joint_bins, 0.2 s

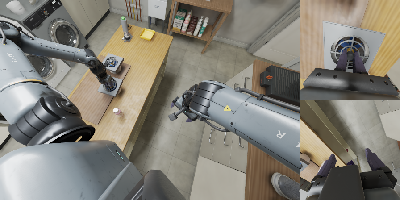R joints 136 -3 -131 112 -34 28 -158, 392 11 350, 0 0 -100, 0 -100 0, 94. L joints 8 100 -56 109 -42 -4 -50, 239 555 126, 0 0 -100, 48 -88 0, 22. Torso joints 708. Base. Camera 198 39 855, 24 24 -94, 72 -70 0

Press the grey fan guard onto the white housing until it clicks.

128 128 128 128 128 128 128 255 127 125 128 125 128 127 127 0 128 128 128 128
